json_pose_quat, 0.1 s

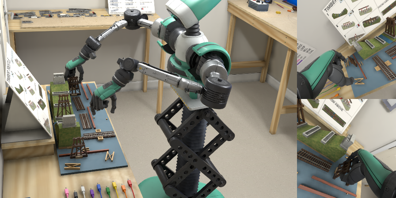R 552 -252 89, 0 0 -100, 100 -1 0, 27, tips 15 18 124, 14 77 125, 7 43 66, -10 40 59, -21 39 54. L 504 282 202, 0 0 -100, -100 0 0, 38, tips 15 -10 125, 15 -83 126, 6 -43 74, -10 -40 66, -21 -39 60. Base. Camera 777 1657 981, -28 -84 -46, -96 29 6
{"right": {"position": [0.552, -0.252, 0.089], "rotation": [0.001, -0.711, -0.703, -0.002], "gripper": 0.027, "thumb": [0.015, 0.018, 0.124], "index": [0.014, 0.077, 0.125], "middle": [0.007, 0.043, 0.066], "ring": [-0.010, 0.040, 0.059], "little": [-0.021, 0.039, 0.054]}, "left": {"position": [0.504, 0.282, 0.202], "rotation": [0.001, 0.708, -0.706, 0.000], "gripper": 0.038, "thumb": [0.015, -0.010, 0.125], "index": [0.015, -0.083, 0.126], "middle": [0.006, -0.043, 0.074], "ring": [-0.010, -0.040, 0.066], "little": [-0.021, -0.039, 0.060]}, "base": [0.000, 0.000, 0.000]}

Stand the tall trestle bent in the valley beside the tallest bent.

{"right": {"position": [0.552, -0.252, 0.095], "gripper": 0.013, "thumb": [0.017, 0.040, 0.119], "index": [0.017, 0.054, 0.120], "middle": [0.007, 0.043, 0.064], "ring": [-0.010, 0.041, 0.057], "little": [-0.021, 0.040, 0.053]}, "left": {"gripper": 0.039, "thumb": [0.015, -0.009, 0.125], "little": [-0.021, -0.039, 0.059]}}
